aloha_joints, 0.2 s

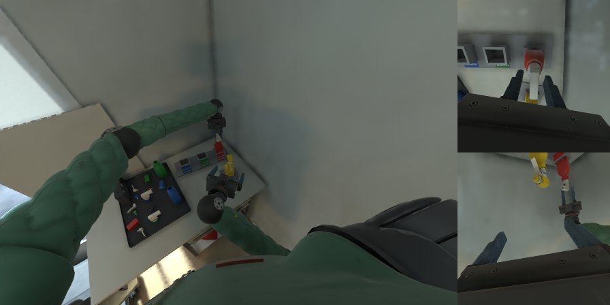R joints -7 13 -44 140 -63 -96 54, 491 -133 348, 77 -52 -36, 56 83 0, 110. L joints 73 2 -91 58 76 -79 -126, 887 -171 213, 0 0 -100, -6 -100 0, 39. Torso joints 944. Base. Camera 138 -25 901, 63 -19 -75, -29 -96 0
[1.267, 0.034, -1.597, 1.015, 1.323, -1.380, -2.191, 0.35, -0.116, 0.225, -0.763, 2.441, -1.105, -1.674, 0.945, 1.00, 0.944, 0.000, 0.000, 0.000]

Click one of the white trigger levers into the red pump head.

[1.284, 0.084, -1.572, 1.098, 1.340, -1.413, -2.152, 0.35, -0.116, 0.224, -0.764, 2.440, -1.106, -1.675, 0.944, 1.00, 0.944, 0.000, 0.000, 0.000]
